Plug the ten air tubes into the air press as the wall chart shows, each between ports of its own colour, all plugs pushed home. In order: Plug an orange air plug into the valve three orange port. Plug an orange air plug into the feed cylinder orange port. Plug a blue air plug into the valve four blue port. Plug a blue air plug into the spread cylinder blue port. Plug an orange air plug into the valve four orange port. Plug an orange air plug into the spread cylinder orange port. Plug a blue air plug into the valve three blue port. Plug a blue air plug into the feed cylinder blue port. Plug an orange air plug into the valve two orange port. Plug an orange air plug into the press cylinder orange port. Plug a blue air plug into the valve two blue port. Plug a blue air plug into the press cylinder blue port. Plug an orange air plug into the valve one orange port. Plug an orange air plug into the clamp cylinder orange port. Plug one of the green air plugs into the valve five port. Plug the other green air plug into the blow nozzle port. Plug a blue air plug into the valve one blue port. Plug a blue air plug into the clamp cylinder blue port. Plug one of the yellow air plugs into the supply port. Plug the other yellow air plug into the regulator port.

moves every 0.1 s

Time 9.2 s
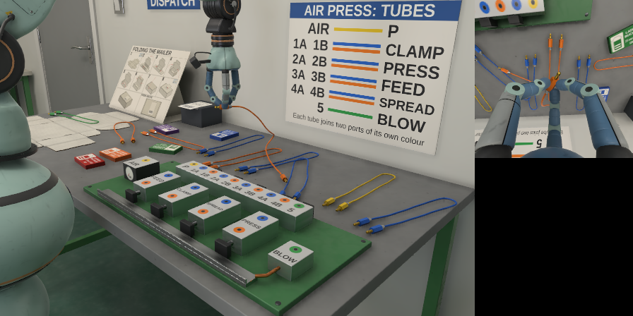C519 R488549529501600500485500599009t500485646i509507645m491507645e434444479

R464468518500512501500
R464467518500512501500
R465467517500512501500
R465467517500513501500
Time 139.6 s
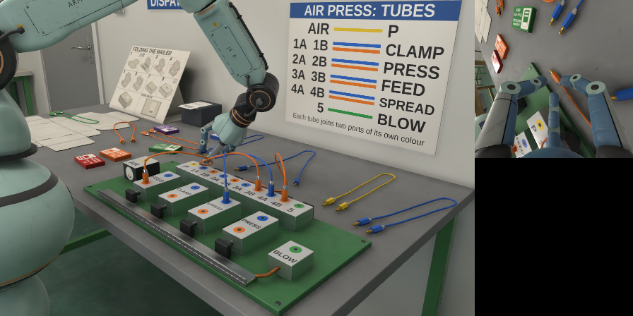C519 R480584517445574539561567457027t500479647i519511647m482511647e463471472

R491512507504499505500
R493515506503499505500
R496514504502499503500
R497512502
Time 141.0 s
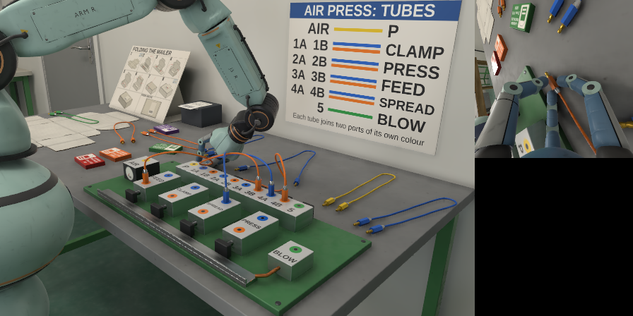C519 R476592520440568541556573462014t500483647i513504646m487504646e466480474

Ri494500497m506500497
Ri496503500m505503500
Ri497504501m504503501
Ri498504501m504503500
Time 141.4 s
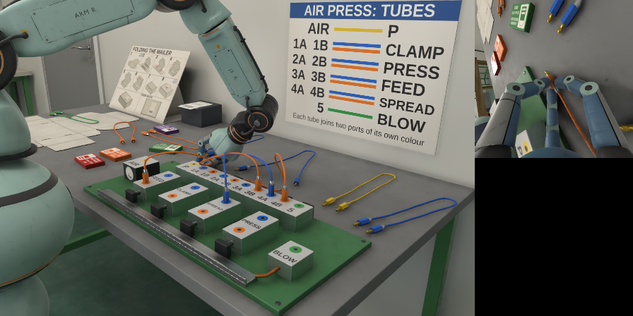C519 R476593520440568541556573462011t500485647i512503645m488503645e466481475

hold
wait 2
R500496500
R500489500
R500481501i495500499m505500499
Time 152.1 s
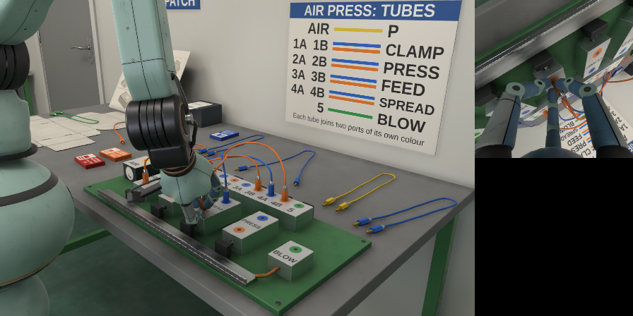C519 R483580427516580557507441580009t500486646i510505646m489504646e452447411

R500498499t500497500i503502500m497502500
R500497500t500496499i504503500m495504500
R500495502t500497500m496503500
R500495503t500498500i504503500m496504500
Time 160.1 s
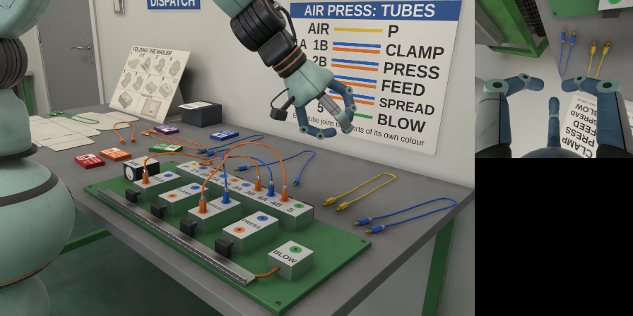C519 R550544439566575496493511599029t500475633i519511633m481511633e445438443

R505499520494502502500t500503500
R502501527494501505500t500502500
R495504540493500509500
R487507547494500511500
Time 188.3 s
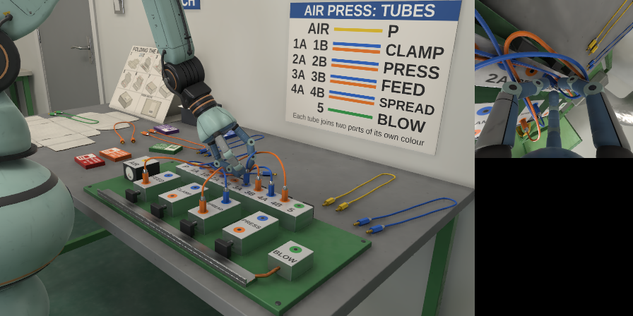C519 R503575466553579469563439452010t500486644i511506643m489506643e441445472

R501498500501500501500t500494503i507504504m494504504
Ri511508506m490507506
Ri513509506m489508506
Ri510508504m495503502
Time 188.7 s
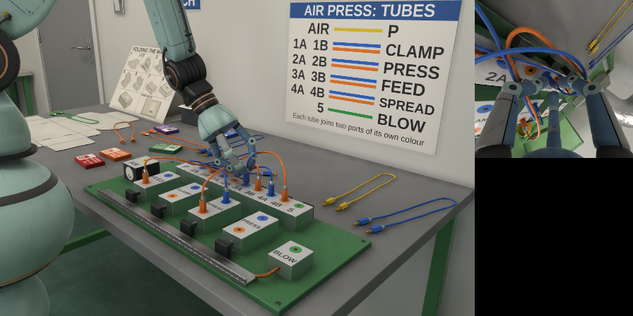C519 R503575466552580470564440452022t500481646i517509646m483510647e441444471

hold
Rm501499499
Ri502503501
Ri501502500
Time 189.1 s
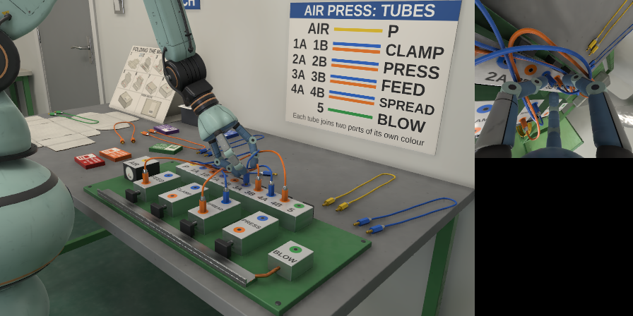C519 R503575466552580470564440452027t500480647i521512648m482510647e441444471

Ri500501500
Ri499501500
Ri499500500
hold
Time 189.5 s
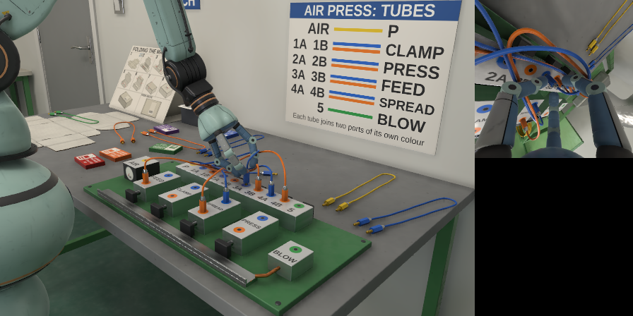C519 R503575466552580470564440452026t500480647i519512648m483510647e441444471

Rt500504500i492495499m507496501
Ri485491492m515491492
Rt500504500i485491492
Ri485492491m515492491
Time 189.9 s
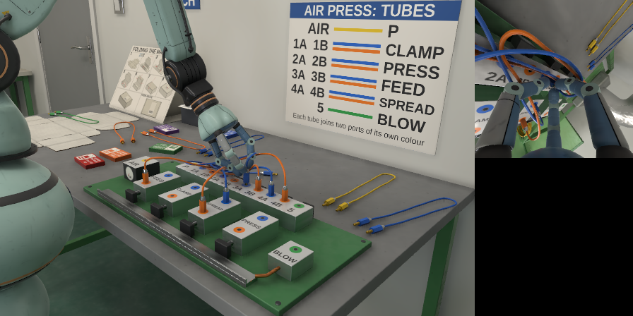C519 R503575466552580470564440452008t500484647i509504643m492504643e441444471

Ri486493490m514493490
Ri485495490m515495490
hold
Ri486497491
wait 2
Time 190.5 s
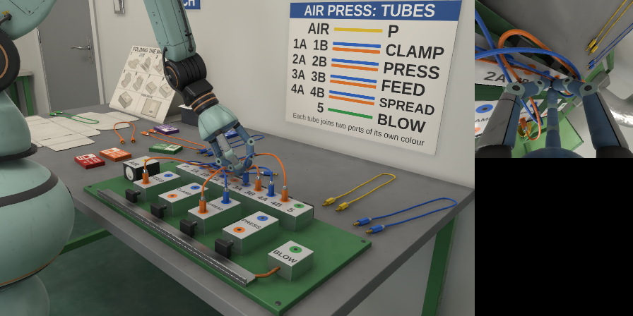C519 R503574466552580470564440452006t500485647i509502642m492502642e441444471

R501503499
R502506497
R501509498
R500511499
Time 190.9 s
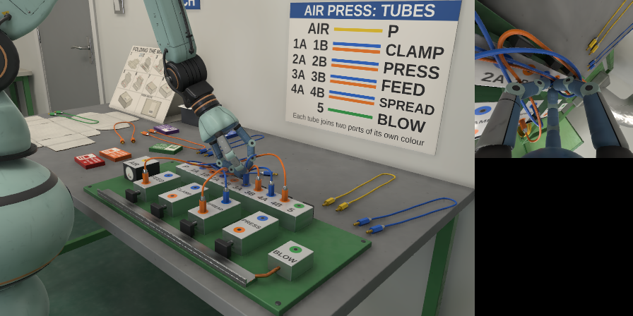C519 R504575466553579470564440452006t500485647i509503641m492503642e442445471

R500512500
R500511500
R500509499
R501510497
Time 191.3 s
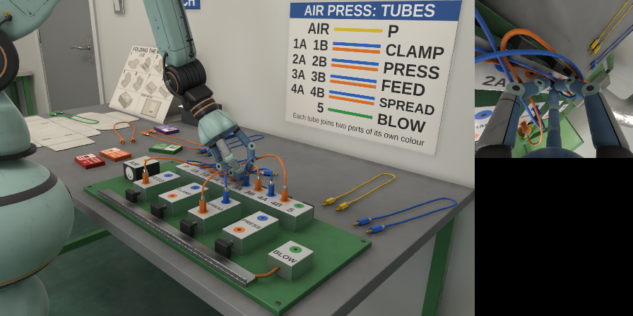C519 R503577465553579469563439452007t500485647i509505641m492505641e443446472

R503510500
R503510503
R501510502
R500509501
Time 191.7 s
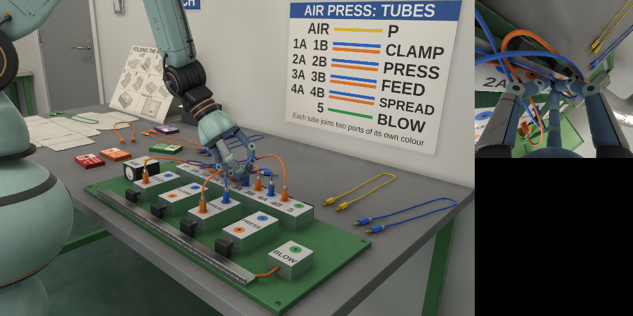C519 R503577466553579469563439452008t500485647i509506641m492506641e443447472

R500509500
hold
hold
R501503500t500495500i510504506m489503506
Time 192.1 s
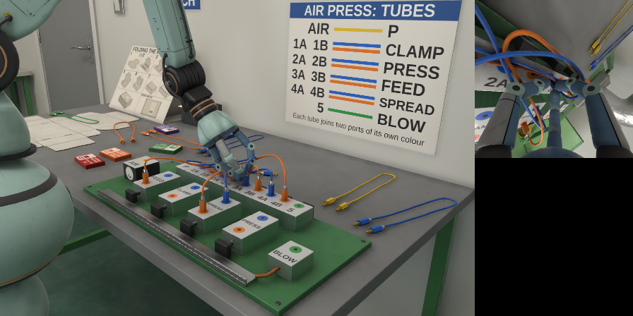C519 R503577466553579469563439452009t500485647i509506642m492507641e443447473

R500499500i511505507m487504507
R500498500t500496500i513506507m485505507
R501498500i510505504m493503503
R501498501i507504502m501500500
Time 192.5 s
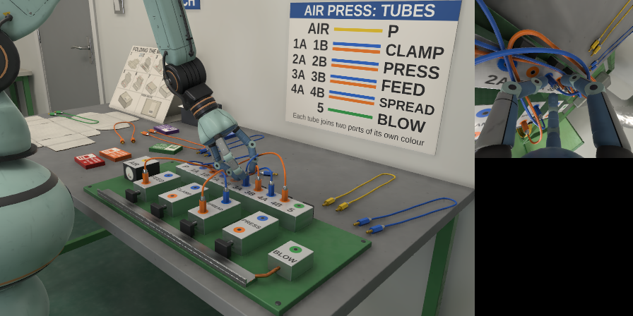C519 R503577466552580470564440452028t500480647i520511648m479511648e442446472

hold
R500500501i503502501m503499499
R500500501i501501500
Rm501500499
Ri500500499
Rt500498500m499501500
R500500500m499501500
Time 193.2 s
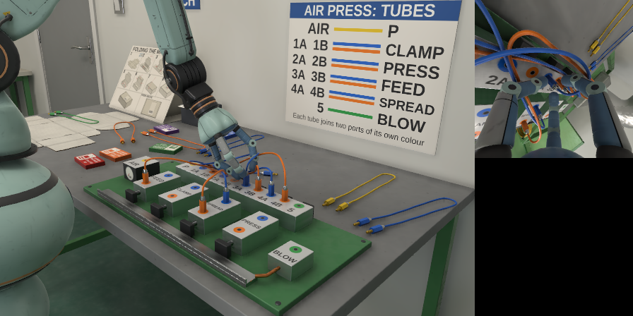C519 R503576466552580470564440452026t500480647i519511647m482510647e442445472

R500499500
hold
R499499500i501501500
R498498501
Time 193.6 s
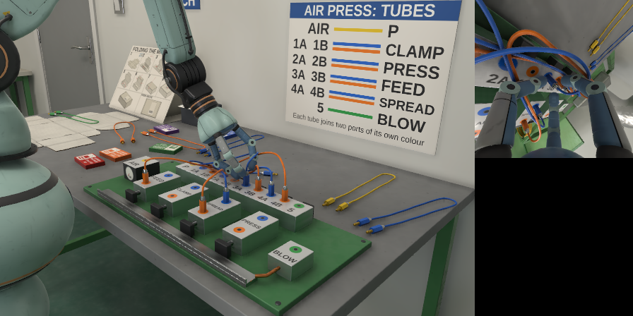C519 R503576466552580470564440452027t500479647i519511647m482511647e442445472

R498496502
R495491503500499500500
R492485505501498499500
R489478506502497498500
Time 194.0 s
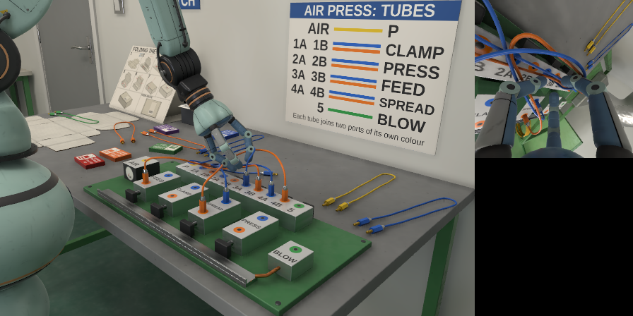C519 R500571468554580472564440453027t500478647i519511647m482511647e438442471

R488471507503497497500i501500500
R494464509504498495500i500499500
R502461514505498493500i499499500
R514471525505497493500
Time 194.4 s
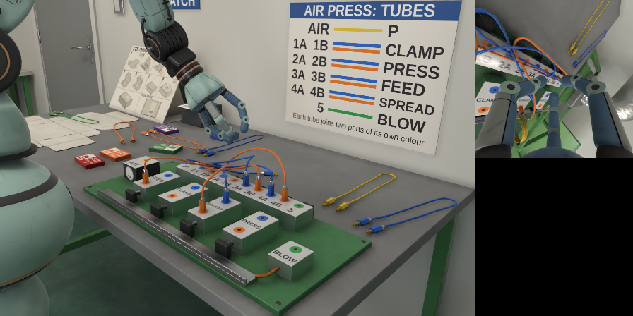C519 R499555474561576479561438451027t500478647i519511647m482511647e426432465

R523483535505495494500
R522494532502491496500
R516498523500487498500
R511499516498484500500
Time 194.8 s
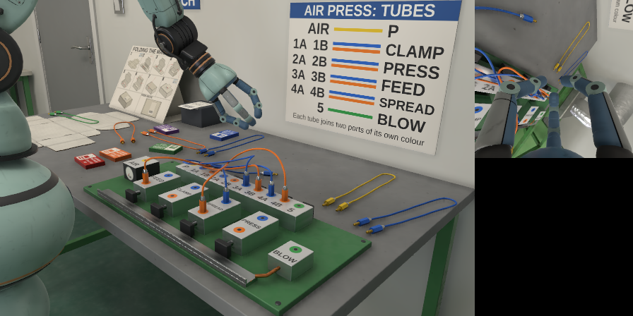C519 R508552487567574491565436459027t500478647i519511647m482511647e426433466

R509499512497483501500
R508500511496482502500
R508500510496482502500
R507500509495482502500
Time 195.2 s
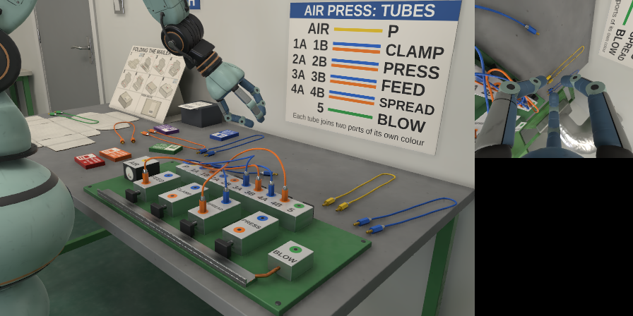C519 R511552492566575504575436483027t500478647i519511647m482511647e427433465

R507500508495482501500
R507500509495483501500
R507501509494483502500
R506501509494483502500
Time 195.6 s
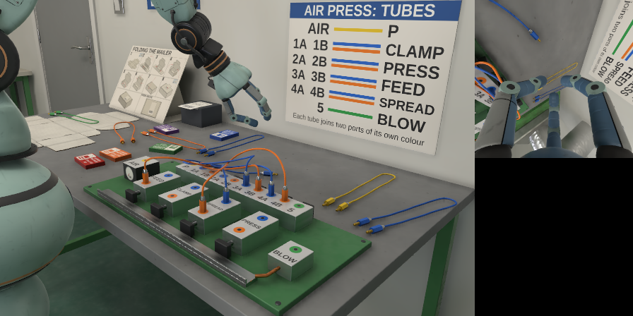C519 R514552496562578514577437509027t500478647i519511647m482511647e429433464

R506501509494483501500
R506501508493483501500
R507501508492483501500
R506502508492483501500
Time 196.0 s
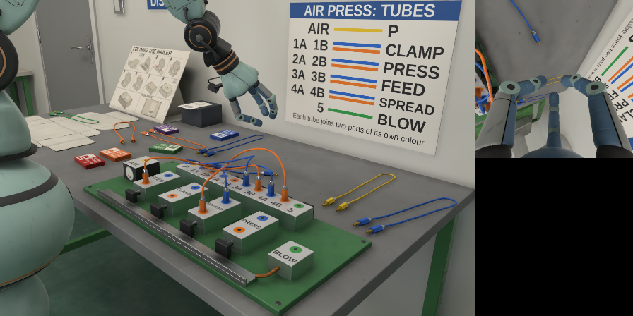C519 R517553499556580520572441536027t500478647i519511647m482511647e432435463

R505502508492484501500
R505502508492484501500
R506502508492484500500
R506503508491484500500
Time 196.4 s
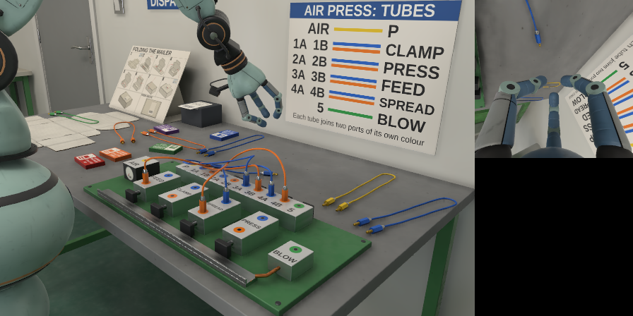C519 R519554503550583523560447560027t500478647i519511647m482511647e435437464

R505503507490484500500
R504503507489485500500
R504504507490487500500
R503503504494492500500
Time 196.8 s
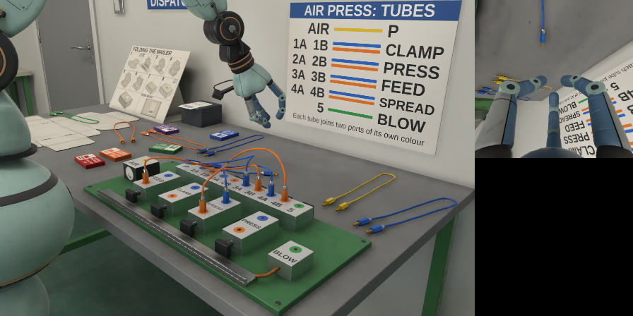C519 R520556505545587520546458578027t500478647i519511647m482511647e438439466

hold
hold
hold
R500491500498496499500
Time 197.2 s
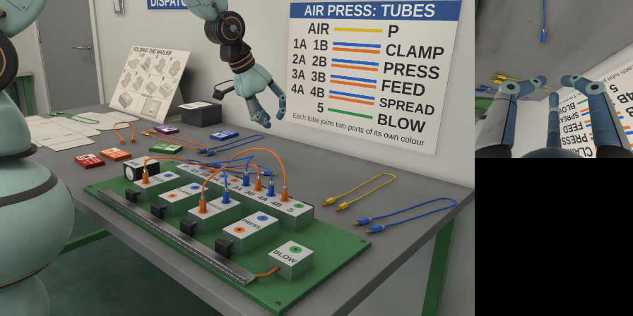C519 R520556505545587520544459580027t500478647i519511647m482511647e438439466

R499483500495493497500
R498481501493490495500
R496484502491488494500
R494488503490487495500
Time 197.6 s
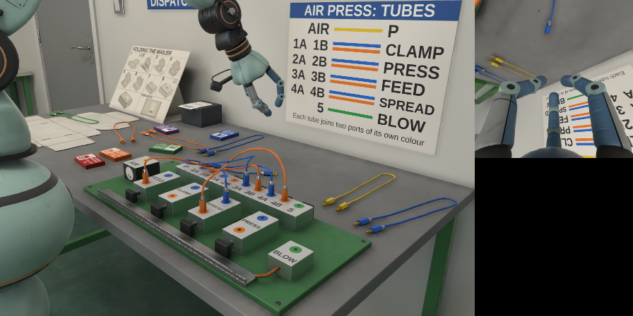C519 R519548506548586518527466590027t500478647i519511647m482511647e433436465

R492492504489487495500
R490496504489487495500
R489501505489486495500
R491506504489487495500
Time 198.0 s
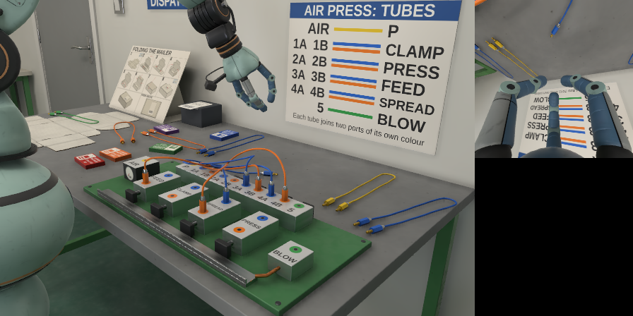C519 R515547507552584514506481598027t500478647i519511647m482511647e429434466

R494510502489487495500
R496512501489487495500
R497512501489487496500
R497511501488487496500
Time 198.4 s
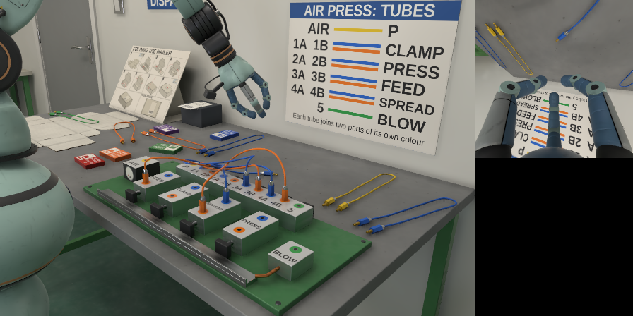C519 R514552508555583510485498599027t500478647i519511647m482511647e430436469

R498511501488487496500
R498511501488487496500
R498511501488488496500
R499511501488488496500
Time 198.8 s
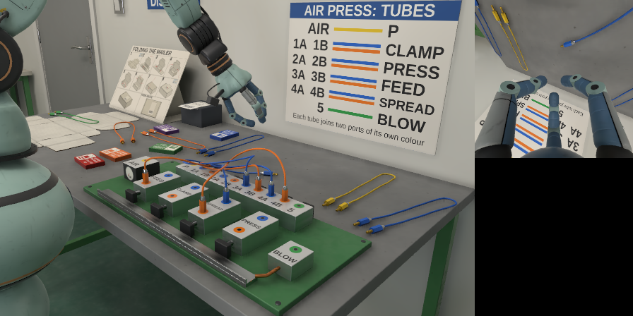C519 R513557508559581505467518593027t500478647i519511647m482511647e432438472

R499511500488488496500
R499511500488488497500
R499511501487488497500
R499512501487488497500
